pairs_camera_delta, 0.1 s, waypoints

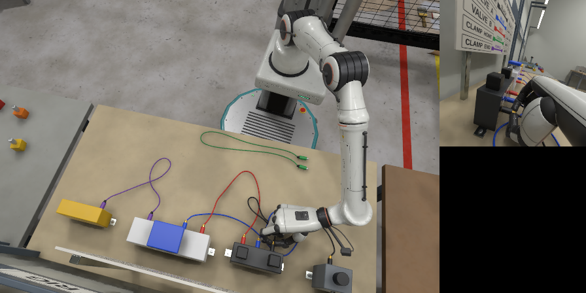R 176 334 974, -40 68 61, -91 -37 -19, 0, tips 23 57 153, 26 80 155, 9 64 89, -14 60 80, -31 60 72. Base. Camera 1875, -1 -43 -90

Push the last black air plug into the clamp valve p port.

position x=-1 y=+4 z=-4 rotation rx=+0.4 ry=-0.2 rz=-0.7 grip=+1 thumb thumb_x=+4 thumb_y=+13 thumb_z=-7 index index_x=+3 index_y=-14 index_z=-8 middle middle_x=+0 middle_y=-1 middle_z=+3 ring ring_x=+0 ring_y=+0 ring_z=+2 little little_x=+1 little_y=-1 little_z=+2 | base forward=+0 left=+0 turn_left=+0.0
